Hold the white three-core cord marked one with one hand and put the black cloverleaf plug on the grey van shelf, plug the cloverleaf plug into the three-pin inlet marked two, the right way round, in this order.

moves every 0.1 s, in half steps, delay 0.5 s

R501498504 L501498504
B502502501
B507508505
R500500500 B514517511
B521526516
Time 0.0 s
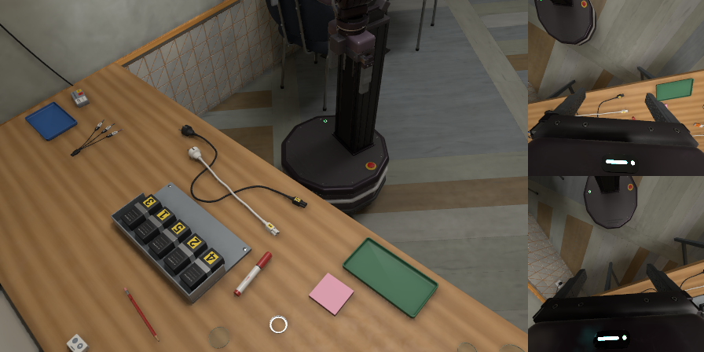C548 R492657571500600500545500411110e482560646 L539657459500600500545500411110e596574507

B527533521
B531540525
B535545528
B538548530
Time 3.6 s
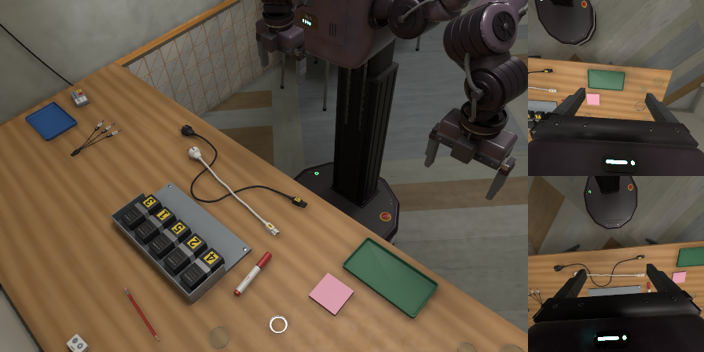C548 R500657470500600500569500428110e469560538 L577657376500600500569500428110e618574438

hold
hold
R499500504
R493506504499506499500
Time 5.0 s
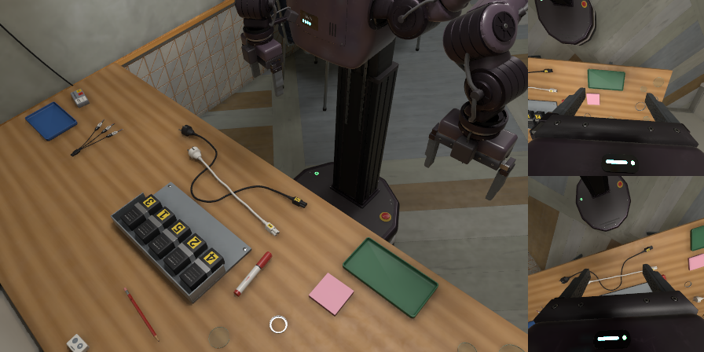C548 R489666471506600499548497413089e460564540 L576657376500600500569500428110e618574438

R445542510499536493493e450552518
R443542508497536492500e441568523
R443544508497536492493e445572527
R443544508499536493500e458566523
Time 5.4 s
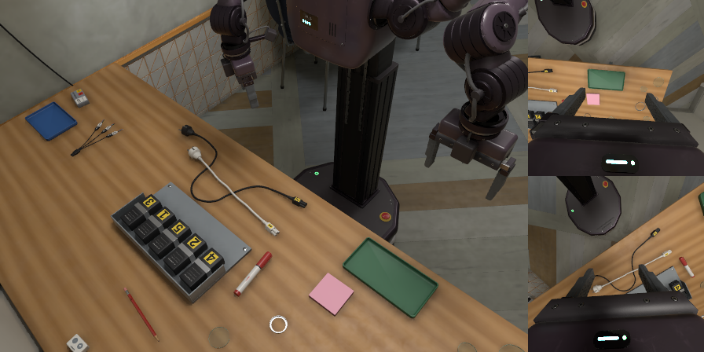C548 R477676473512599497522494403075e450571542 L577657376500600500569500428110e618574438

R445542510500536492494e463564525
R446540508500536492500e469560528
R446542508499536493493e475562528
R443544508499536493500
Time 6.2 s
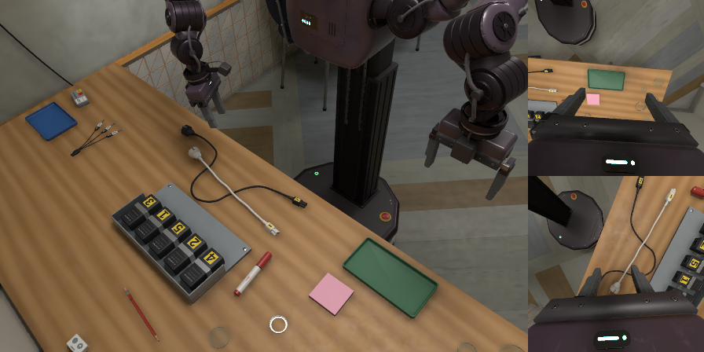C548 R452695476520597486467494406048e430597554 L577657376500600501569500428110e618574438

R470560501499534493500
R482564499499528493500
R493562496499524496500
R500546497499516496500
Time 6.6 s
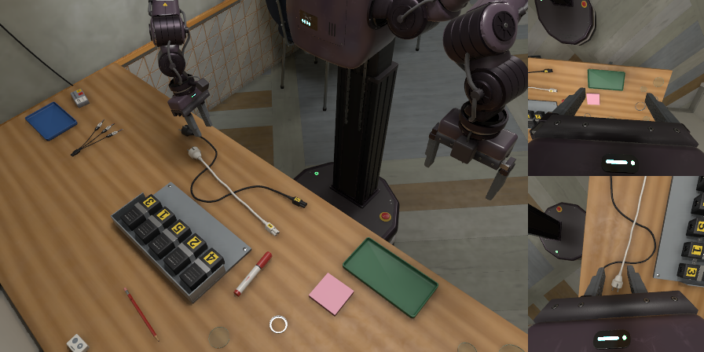C548 R441704477521596481445495417040e427608560 L576657376500600500569500428110e618574438

R501526499499510499500
R500510500
hold
hold
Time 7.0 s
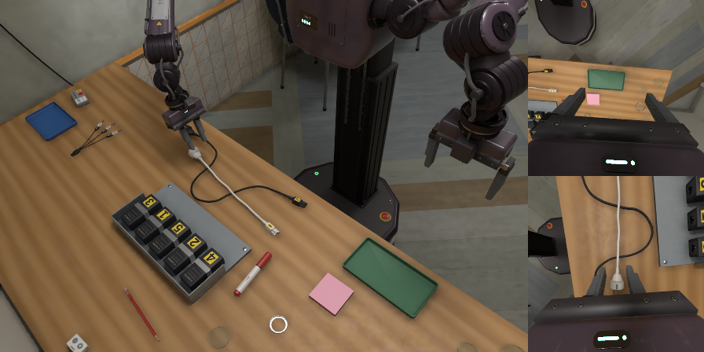C548 R434719477521594475424499435036e425617561 L576657376500600500569500428110e618574438

hold
hold
hold
R501498504
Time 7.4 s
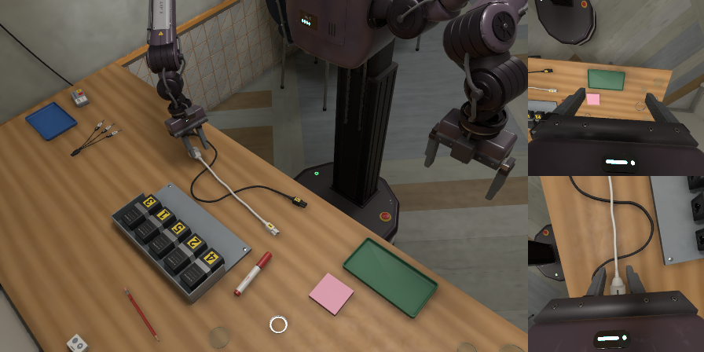C548 R434724476520594473420500440036e425621560 L576657376500600500569500428110e618574438

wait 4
L503502503501500501500
L504508504501498504500
L506516506503496506500
L507522507504496507500
L507530507506496508500e520530486
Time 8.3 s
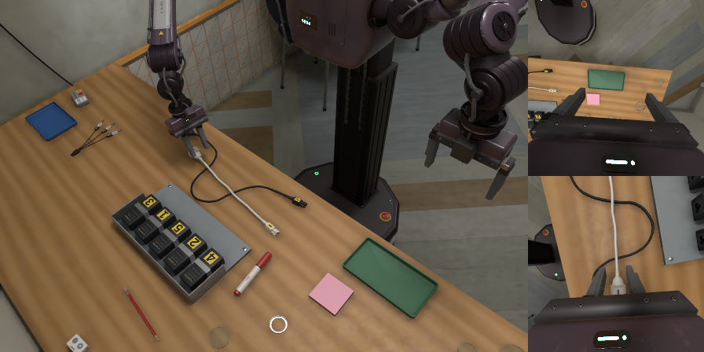C548 R434724476520594473420500440036e425621560 L576657376500600500569500428110e618574438

L504538510508496511500e525540483
L501546513508496514500e528544483
L496552516510496516500e530550482
L487560521513498516500e527558476
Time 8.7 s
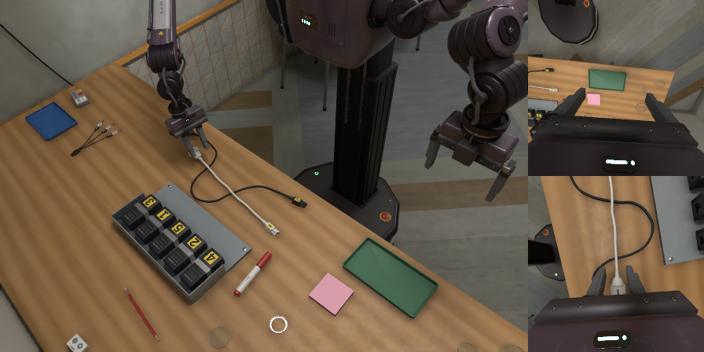C548 R434724476520594473420500440036e425621560 L577659376498600502570503429110e620576438

L477566525514498517500e523564475
L466570531516500518500e520572472
L455574537516504518500e513578467
L442574544517506517500e506586463
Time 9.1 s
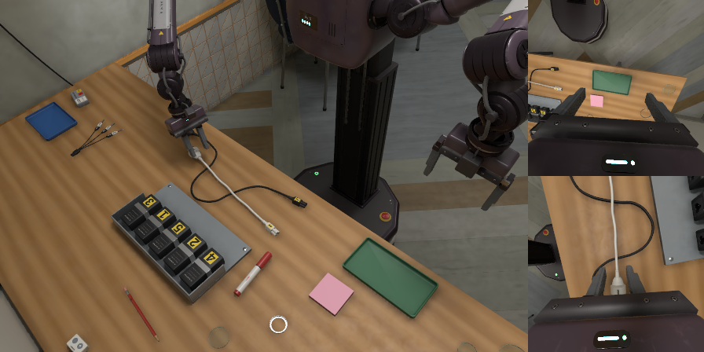C548 R434724476520594473420500440036e425621560 L578668378489599508571513431110e626584436

L428572552518510518500e499590462
L414568558517514517500e486588458
L404564565517518517500e473586453
L395558573516522516500
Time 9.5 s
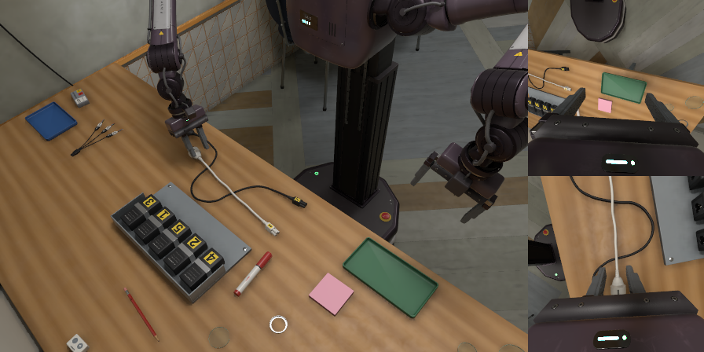C548 R435724476520594473420500440036e425621560 L573682383476595518569530435110e632598431

L391548580514526514500
L390540588511528511500e435572455
L391530592507532510500e421554452
L395520593503536508500e407542452
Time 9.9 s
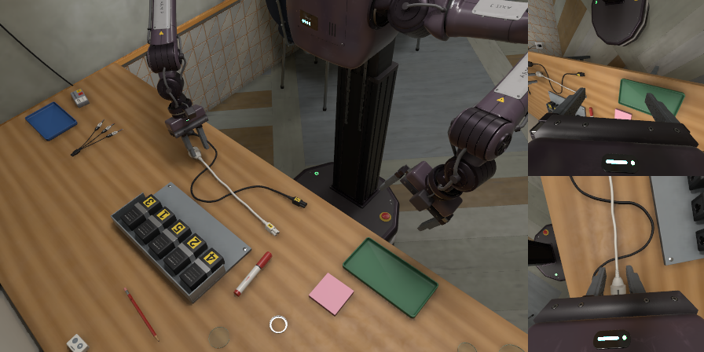C548 R435724476520594473420500440036e425621560 L557699393466588533559548435110e631616423

L407518596500540506500e401532457
L416514595496540504500e394520462
L429510588492540503500e393508469
L443508582487542501500e387494474
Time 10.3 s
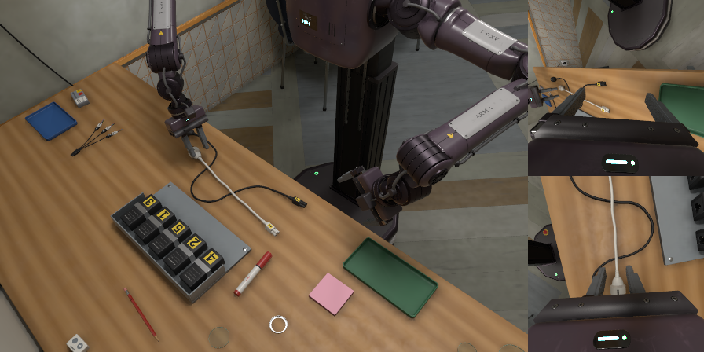C548 R434724476520594473420500440036e425621560 L537709408464580548543560432110e620633413

L456508572484542499500e390482483
L466510559480540497500e388472490
L477512545476538496500e394462498
L486512531473538496500e400454507
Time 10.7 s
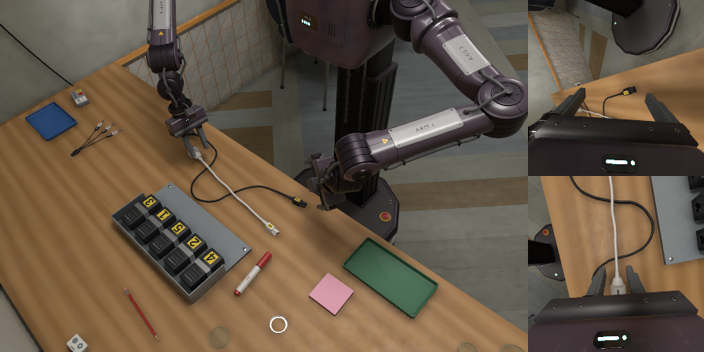C548 R434724476520594473420500440036e425621560 L513715431478578559516562423110e599640404

L491512517472536497500e407452511
L497512503470532496500e415448517
L501508490469528494500e424446523
L501506482470526496500e431452530
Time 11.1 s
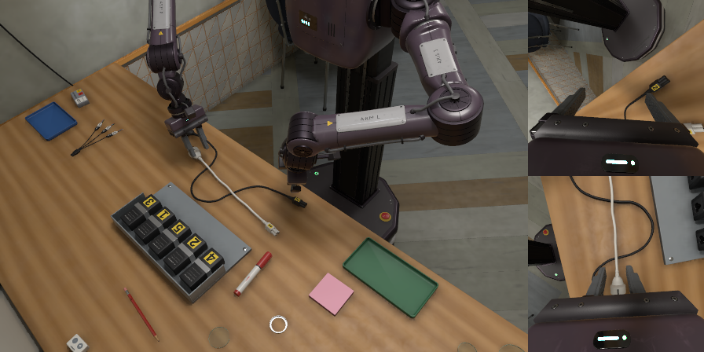C548 R434724476520594473420500440036e425621560 L502717446497585553491553416110e575637400

L501504473470524496500e438454531
L503500469472522494500e446452531
L503498466475518497500e453458532
L501496465477516497500e462466530
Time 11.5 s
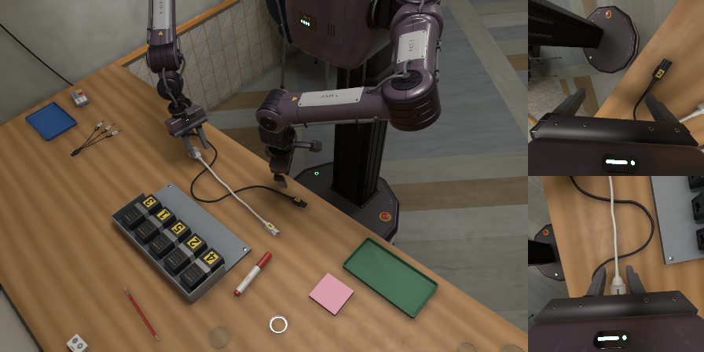C548 R434724476520594473420500440036e425621561 L499720450511594533469535412110e555626402

L501492467480514497500e467470527
R503498500 L503494472482510499500e473476524
L501494476484508499500e479480521
L500494483490506499500e484488516
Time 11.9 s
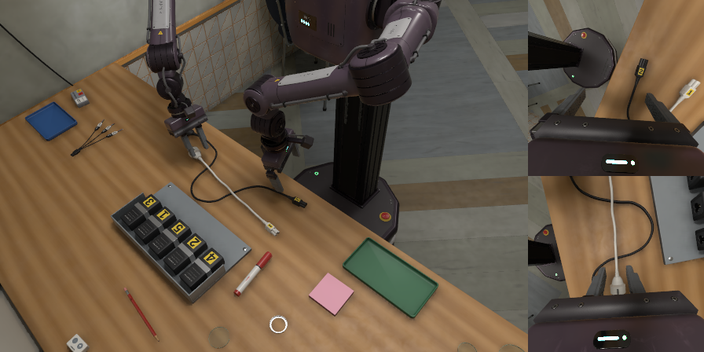C548 R434724476520594473420500440036e425621561 L499721446518598511455518413110e542615409

L501496490494502500500e492494508
hold
hold
L503498500
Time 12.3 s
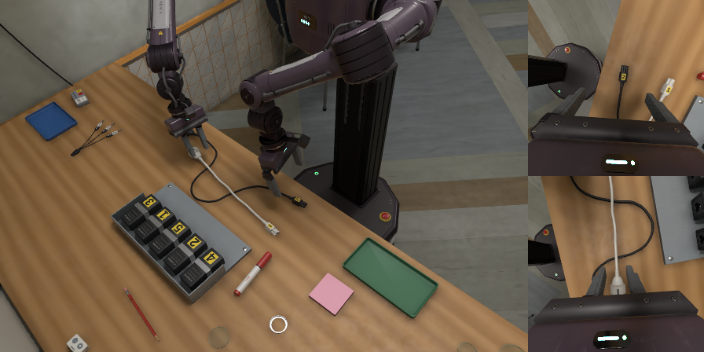C548 R434724476520594473420500440036e425621560 L499721438521597491444504417110e536608414

hold
hold
L506498500
hold
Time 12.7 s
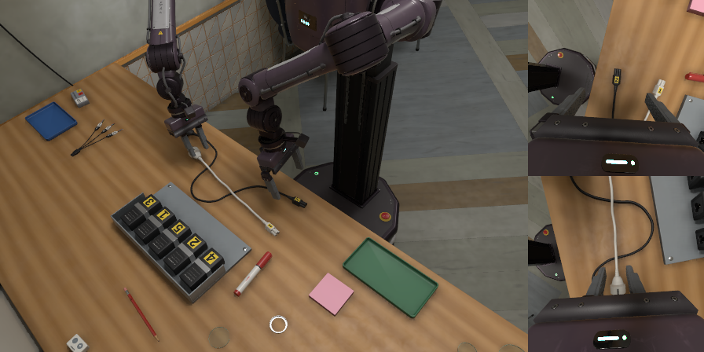C548 R434724476520594473420500440036e425621561 L499720435521597485442500418110e534606416

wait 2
R504510499 L504506499500502500460
R507524496500502500500 L506514497500502500460
R508538494501504499500 L508524497500500500460
R508544492500506500500 L510532496500500500500
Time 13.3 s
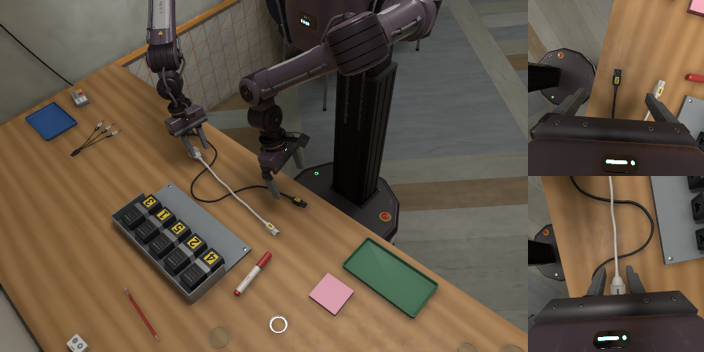C548 R434724476520594473420500440036e425621561 L499720435521597485442500418110e534606416

R508538492 L510534493500502500500
R508528494 L511532494500502500460e497530494
R507518496500500500500 L511532494499502501465e503540489
R506510497500500500464 L511532494e504538490
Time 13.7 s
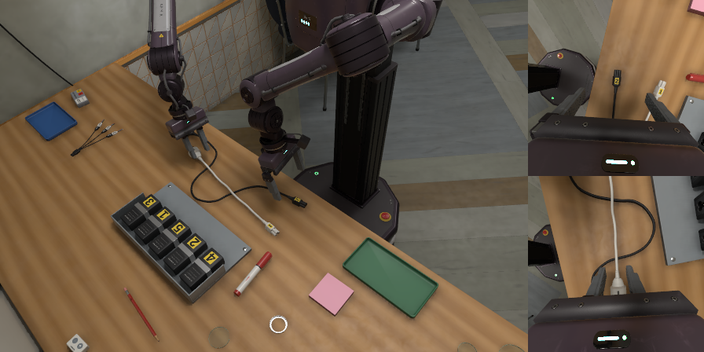C548 R435727476520594473420500440036e425622559 L499721435521597485442500419110e534606416

Re501500490 L508528494500502500500e496528499
L507522496
L506516497
L507514499e504522496
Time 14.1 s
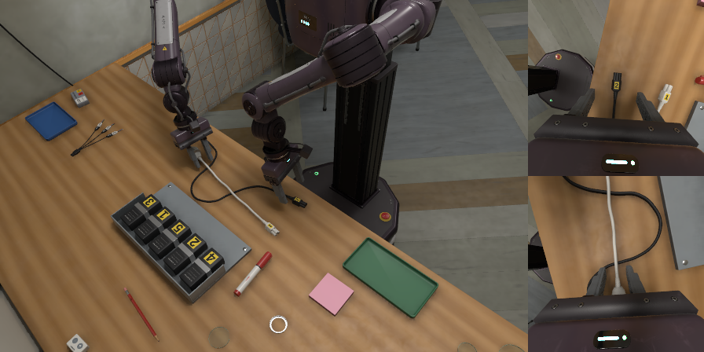C548 R436736474520594472418500443036e424627555 L501729433521597485441500419069e533612415

L504510499e507522493
L504506499e506522494
L503502500e503512497
Le500506500
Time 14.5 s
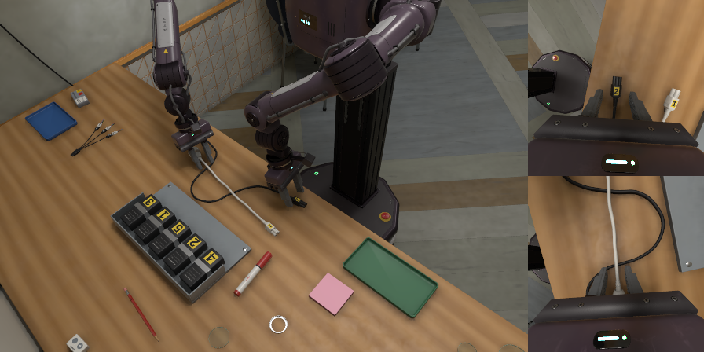C548 R436737474520594472418500443024e424627554 L502735432521597484440500420048e534618414

hold
L503500500500500500460
L503500500500500500460
L503500500500500500460
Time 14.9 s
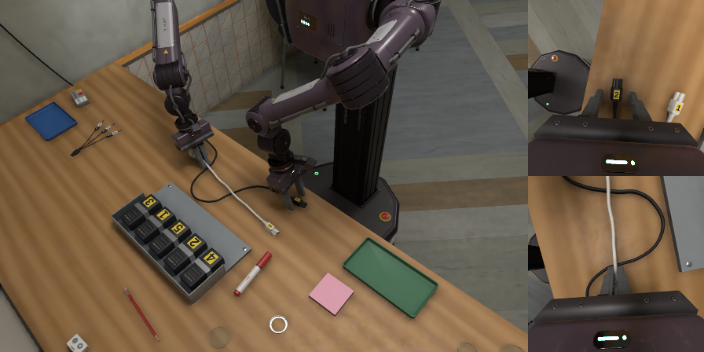C548 R436737474520594472418500443005e424627554 L503737432521597484440500420048e535622412

hold
L501500499500500500461
hold
hold
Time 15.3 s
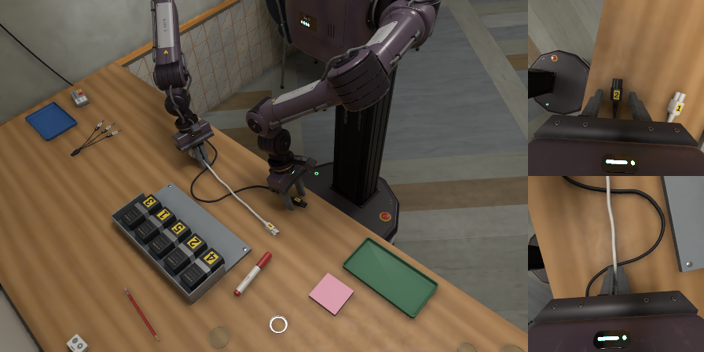C548 R436737474520594472418500443005e424627555 L503738432521597484440500420048e535622412

hold
hold
hold
R504498499
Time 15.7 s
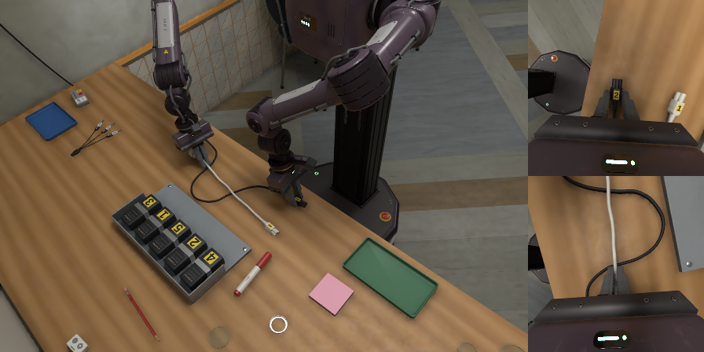C548 R436737474520594472418500443005e424627555 L503738432521596484440500420021e535622412

hold
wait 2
R503492500 L507492499
R503486500 L514482497500502500500
R503482500 L524466496500506500500
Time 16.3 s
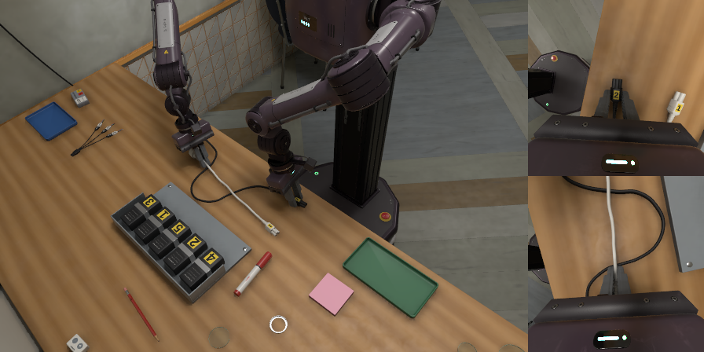C548 R437737473520594472418500443005e424627554 L503738432521596484440500420020e535622412

R501482501 L535450493500510500500
R501488501 L547434490500512500500
L555422487500514500500e562438480
L557416483500516500500e569434485
L552412479501518499500e576440489
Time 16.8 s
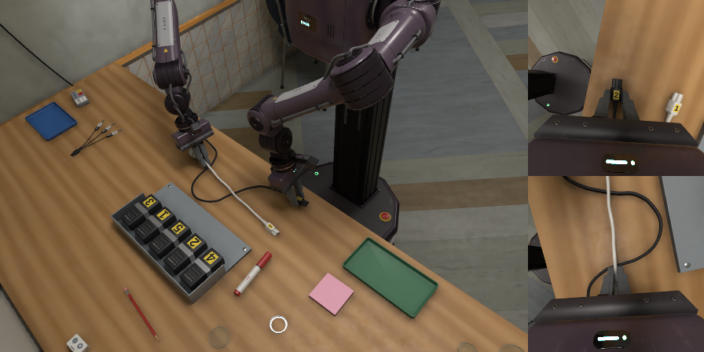C548 R437735473520594472418500442005e424627555 L505735431521596484439500421020e536621411

L531410469501518499500e572446496
L504410459500516500500e555448507
L475420452500514500500e524440521
L451430445499512499500e496448527
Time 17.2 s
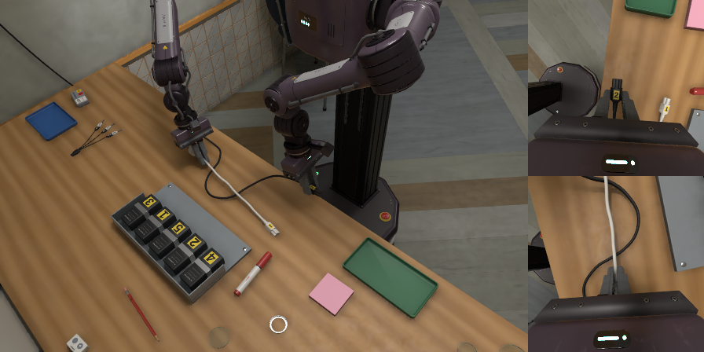C548 R437733473520594472418500443005e424626556 L515720429518597482431499427020e547610407

L436436442499510499500e479466524
L432440443500510500500e472476520
L431444445499510501500e466480520
L431450445499510501500e456486521
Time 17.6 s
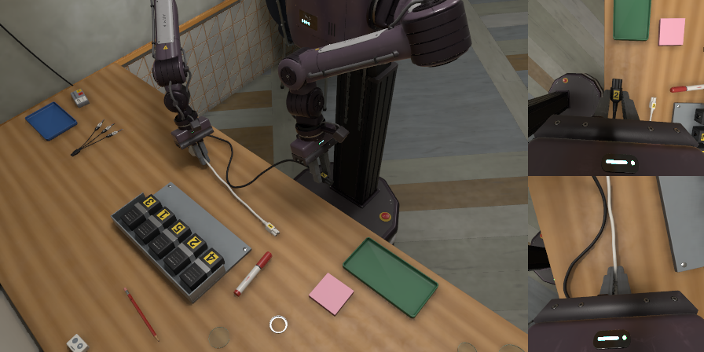C548 R437734473520594472418500443005e424625555 L519701421516597480423500437020e563597406

L424474452500512500500e439502521
L418506463500510500500e424518520
L424540480499508501500e422534515
L435564494499506501500e429548511
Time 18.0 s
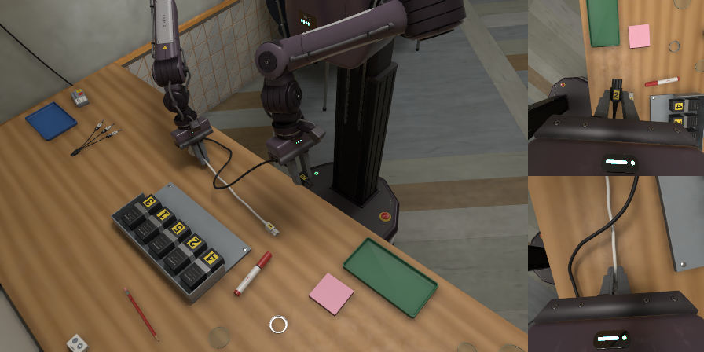C548 R436734473520594472418500443005e424626555 L505687408515597479418501443020e561588412

L445576504499504501500e434562507
L446580508500504503500e435566511
L448582510500504503500
L449582508499504501500
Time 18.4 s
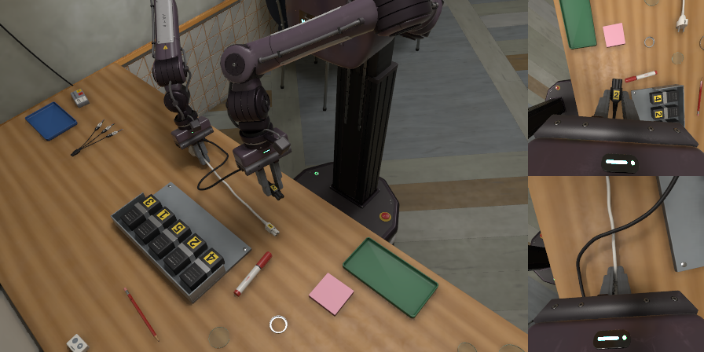C548 R437734473520594472418500443005e424626555 L487684399514597478414501450020e549588416

L449580508499504501500
L449580508499504501500e443588534
L453578507499504501500e450594535
L463574506500504503500e459592538
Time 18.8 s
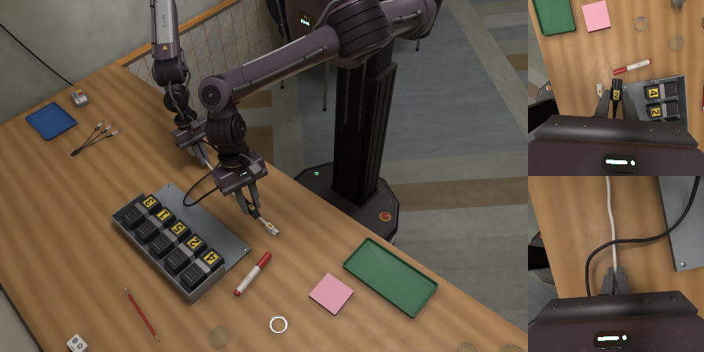C548 R437734473520594472418500443005e424625555 L474701399513597478412501453020e534599419

L477562506e470578535
L492548503e477560531
L499534501e486544523
L503518500500500500500
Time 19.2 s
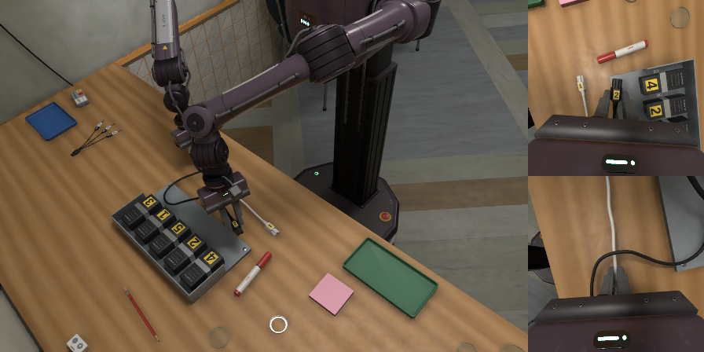C548 R436734473520594472418500443005e424625555 L462718401512597477411501455020e522615425

hold
hold
hold
hold
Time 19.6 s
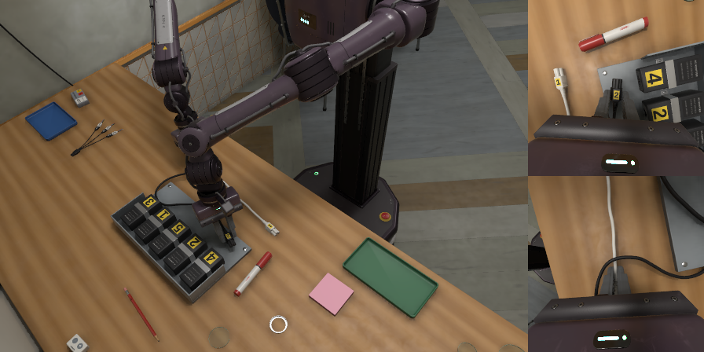C548 R437734473520594472418500442005e424625555 L457731402511597477410500457020e515631432

hold
L507500501
L508500503
hold
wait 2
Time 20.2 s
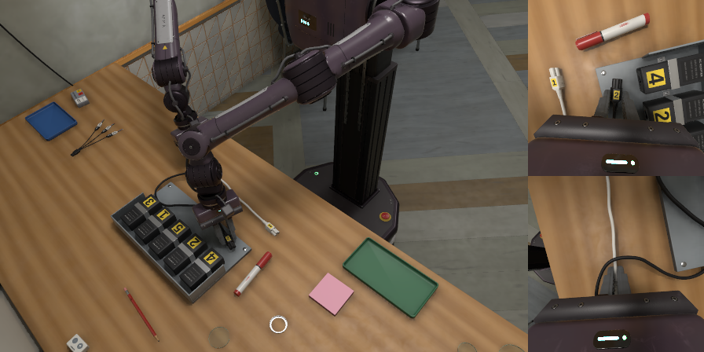C548 R437734473520594472418500443005e424625555 L456733401511597477410500457020e515633433

L504502501
L504506501
L506506503
L507504501499500501520
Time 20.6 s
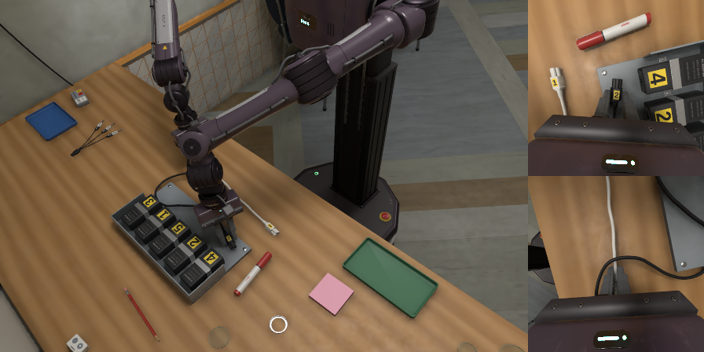C548 R437734473520594472418500443005e424625555 L457733402511597477410500457020e515633433

L506502500
hold
hold
hold
hold
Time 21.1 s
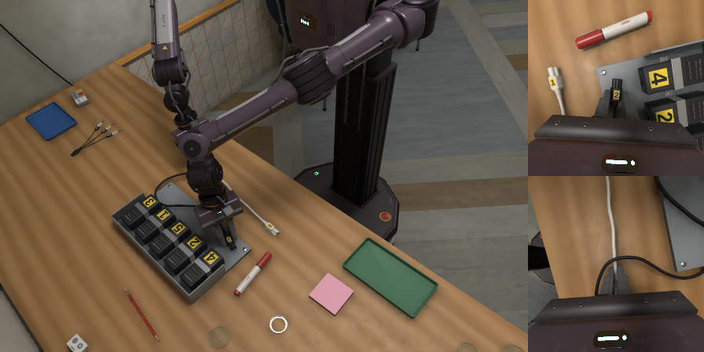C548 R437734473520594472418500443005e424625555 L457734402511597477410500457020e515634433

hold
L504490501
L506480503
L504470504
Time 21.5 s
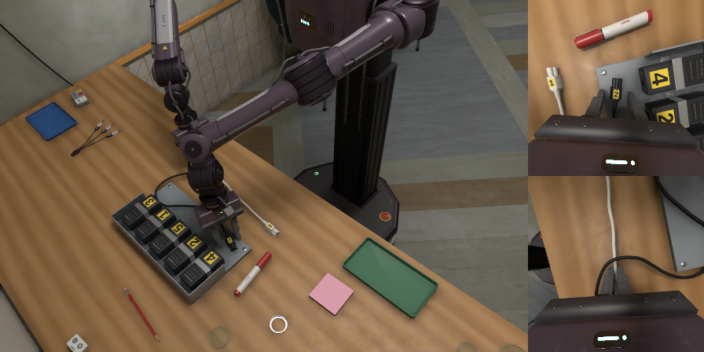C548 R437734473520594472418500443005e424625555 L457735402511597476410499457040e515634433

L503466506
L504468504
L506478503
L504488501
hold
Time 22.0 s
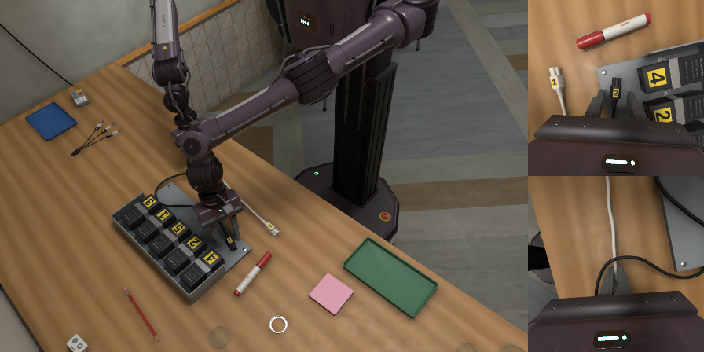C548 R437734473520594472418500443005e424625555 L457732402511597476410499457040e515633432

hold
hold
L506510503500502500500
L506522503501502499500
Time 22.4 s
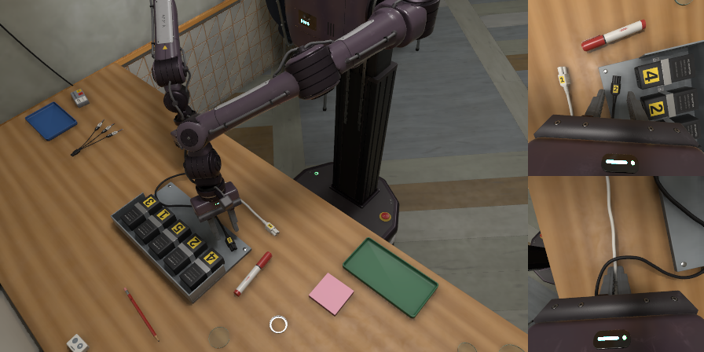C548 R437734473520594472418500443005e424625555 L456727403511597476410499457040e516629431

L506530503501502499500
L504530499
L506524497
L507514499
hold
